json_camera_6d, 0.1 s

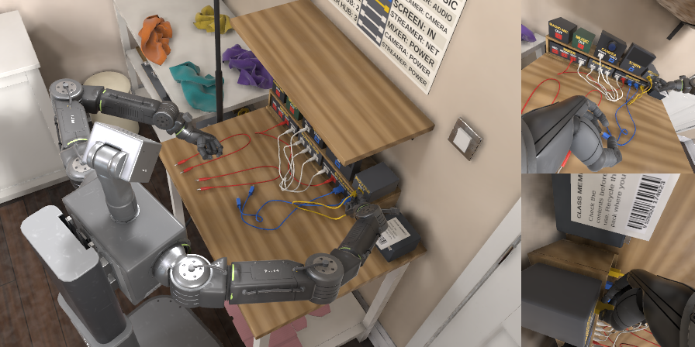R 311 68 1592, -1 -74 68, -14 67 73, 9, tips 9 30 104, 17 50 105, 3 52 105, -9 36 47, -19 35 42. L -142 -45 1563, 42 90 -10, -64 22 -73, 10, tips 15 -23 91, 15 -55 91, 6 -37 63, -8 -34 55, -18 -33 50. Base. Camera 1395, 4 -62 -78
{"right": {"position": [0.311, 0.068, 1.592], "rotation": [0.990, 0.087, 0.113, -0.142, 0.671, 0.728], "gripper": 0.009, "thumb": [0.009, 0.030, 0.104], "index": [0.017, 0.050, 0.105], "middle": [0.003, 0.052, 0.105], "ring": [-0.009, 0.036, 0.047], "little": [-0.019, 0.035, 0.042]}, "left": {"position": [-0.142, -0.045, 1.563], "rotation": [0.639, -0.373, -0.673, -0.642, 0.225, -0.733], "gripper": 0.010, "thumb": [0.015, -0.023, 0.091], "index": [0.015, -0.055, 0.091], "middle": [0.006, -0.037, 0.063], "ring": [-0.008, -0.034, 0.055], "little": [-0.018, -0.033, 0.050]}, "base": [0.000, 0.000, 0.000]}

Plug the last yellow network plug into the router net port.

{"right": {"position": [0.309, 0.068, 1.593], "rotation": [0.990, 0.089, 0.112, -0.143, 0.671, 0.728], "gripper": 0.000, "thumb": [0.019, 0.053, 0.094], "index": [0.018, 0.038, 0.100], "middle": [0.005, 0.041, 0.100], "ring": [-0.009, 0.037, 0.047], "little": [-0.019, 0.035, 0.042]}, "left": {"position": [-0.142, -0.045, 1.564], "rotation": [0.639, -0.373, -0.673, -0.641, 0.224, -0.734], "gripper": 0.010, "thumb": [0.015, -0.022, 0.091], "index": [0.014, -0.056, 0.091], "middle": [0.006, -0.037, 0.062], "ring": [-0.008, -0.034, 0.055], "little": [-0.018, -0.033, 0.049]}, "base": [0.000, 0.000, 0.000]}
